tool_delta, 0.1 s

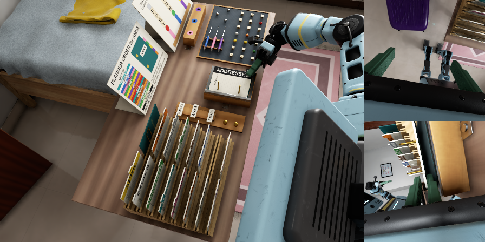R 176 968 665, -63 18 -76, 6 98 19, 13. L -34 648 -66, 0 100 0, 28 0 96, 110. Base. Camera 1036, -8 89 44, 100 9 0

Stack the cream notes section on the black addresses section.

R500498500498500499500 L500500500 B500500500
